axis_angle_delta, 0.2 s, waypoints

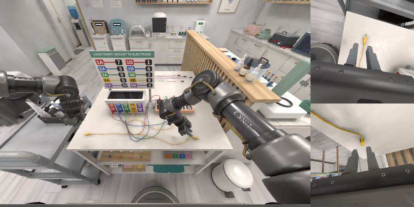R 479 -235 64, -11 -63 -77, 99 -17 0, 21. L 481 467 158, -1 33 -94, 100 2 0, 21. Base. Head 0 45. Camera 131 1 692, 71 0 -71, 0 -100 0

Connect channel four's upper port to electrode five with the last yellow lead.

right position: 0.3 0.0 -0.2; rotation: -0.49 0.04 -0.87 5.0
left position: 2.2 -1.6 -8.9; rotation: 0.99 0.03 0.14 13.3
base: 0.0 0.0 0.0
head: 0.1 0.0
